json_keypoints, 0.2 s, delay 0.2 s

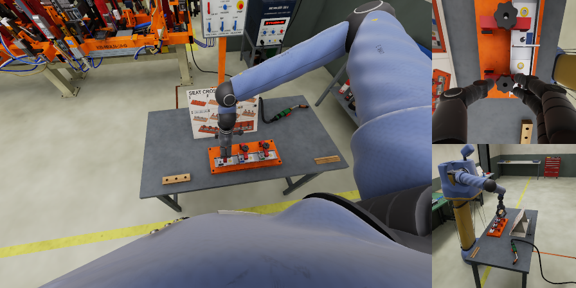R 536 -115 106, 0 0 -100, -100 5 0, 38, tips 0 -31 177, 15 29 178, -15 29 178. Base. Head -8 58. Camera 125 -15 844, 52 -7 -85, -14 -99 0
{"arm": {"points": [535.8, -115.4, 225.8, 564.4, -116.5, 105.7, 506.7, -113.8, 105.8], "thumb": [0.0, -30.9, 176.8], "index": [15.2, 29.3, 177.9], "middle": [-15.2, 29.4, 178.0]}, "base": [0.0, 0.0, 0.000], "head": [-0.139, 1.013]}

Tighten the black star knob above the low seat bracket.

{"arm": {"points": [535.5, -114.2, 226.1, 556.3, -94.5, 106.1, 513.9, -133.7, 106.2], "thumb": [0.0, -31.4, 176.0], "index": [15.2, 28.9, 177.9], "middle": [-15.2, 29.9, 178.0]}, "base": [0.0, 0.1, 0.000]}
